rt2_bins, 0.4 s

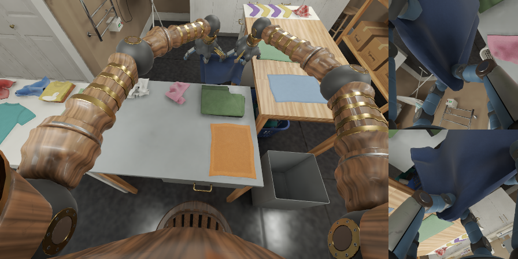R 1016 -197 1061, 49 9 -87, 85 16 50, 3, tips 0 -7 176, 116 0 177, 1 15 179, -116 0 177. L 1017 22 1061, 49 9 -87, -85 -16 -50, 3, tips 0 8 175, 124 0 174, 2 -15 175, -115 0 177. Base. Head 5 58. Camera 110 4 1671, 52 5 -85, 9 -100 0

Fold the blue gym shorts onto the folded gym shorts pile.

0 116 128 111 128 128 128 255 128 128 128 128 128 128 128 128 128 128 128 128 116 128 111 128 128 128 255 128 128 128 128 128 128 128 128 128 128 128 128 128 128 128 128 128
